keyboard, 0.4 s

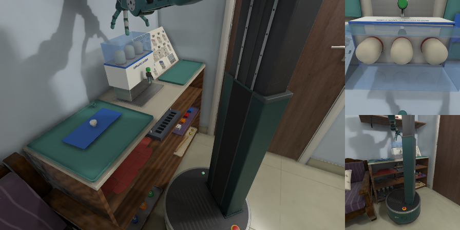R -225 212 1004, 2 100 0, -81 2 -59, 148, tips 0 -107 137, 92 53 139, -93 54 139. Base. Camera 1362, -1 61 79, 100 2 0

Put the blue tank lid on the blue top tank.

> a28 s29 i3 q14 l2 thumb 0 15 11 index -13 -7 10 middle 13 -8 9
